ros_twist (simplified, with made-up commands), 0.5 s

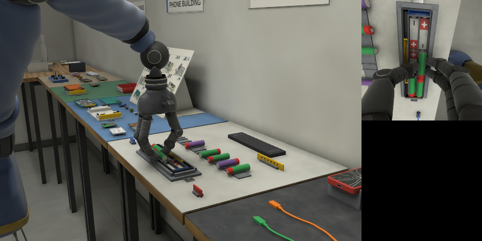R 485 -417 41, 0 0 -100, -99 10 0, 13, tips 0 -18 176, 15 18 178, -15 17 178. Base. Camera -19 -1338 402, 51 82 -25, 84 -54 -3

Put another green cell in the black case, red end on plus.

twist: {linear: {x: 0.000, y: 0.000, z: 0.000}, angular: {x: 0.00, y: 0.00, z: 0.00}}
gripper: {position: 0.019}
thumb: {thumb_x: 0.000, thumb_y: -0.018, thumb_z: 0.005}
index: {index_x: 0.000, index_y: 0.016, index_z: 0.004}
middle: {middle_x: 0.000, middle_y: 0.017, middle_z: 0.004}
cmd_vel: {linear: {x: 0.000, y: 0.000}, angular: {z: 0.000}}
